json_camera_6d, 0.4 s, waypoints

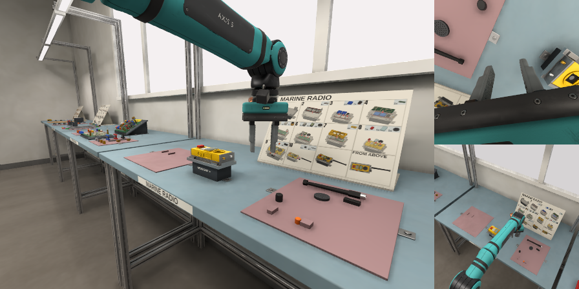R 124 9 543, 0 98 19, -100 -1 5, 44. Camera 216, -1 -98 -18
{"arm": {"position": [0.124, 0.009, 0.543], "rotation": [-0.054, 0.188, -0.981, -0.999, -0.009, 0.054], "gripper": 0.044}}

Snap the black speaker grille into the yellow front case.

{"arm": {"position": [0.232, 0.055, 0.477], "rotation": [-0.648, 0.148, -0.748, -0.762, -0.114, 0.638], "gripper": 0.044}}
